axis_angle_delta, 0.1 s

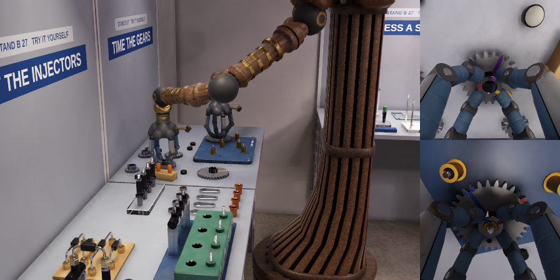R 490 -172 50, 0 0 -100, 88 47 0, 33, tips 0 -26 178, 28 0 178, 0 27 178, -25 0 178. L 677 215 38, 0 0 -100, -71 70 0, 31, tips 0 25 179, 25 0 178, 0 -26 178, -25 0 178. Base. Camera 162 2208 742, 15 -95 -29, -99 -15 0

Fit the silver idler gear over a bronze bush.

right position: -0.1 0.0 0.1; rotation: -0.80 -0.55 -0.23 0.1; gripper: 3.5; thumb: 0.0 -0.1 0.0; index: 0.2 0.0 0.0; middle: 0.0 0.2 0.0; ring: 0.0 0.0 0.0
left position: -0.2 -0.2 3.9; rotation: -0.01 0.06 1.00 1.0; gripper: 1.6; thumb: 0.0 -2.0 -1.1; index: -2.7 0.0 -1.6; middle: 0.0 2.7 -1.6; ring: 2.7 0.1 -1.6
base: 0.0 0.0 0.0
